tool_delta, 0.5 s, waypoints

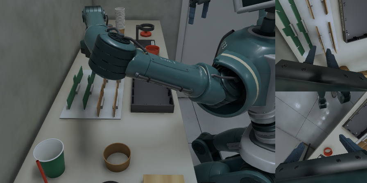R 280 321 1034, 0 100 0, -66 0 -76, 110. L -138 430 723, 0 100 0, 86 0 -51, 32. Base. Camera 573, 1 58 81, 100 -1 0

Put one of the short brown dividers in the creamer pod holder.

R500500500 L487501568500500441500 B500500500
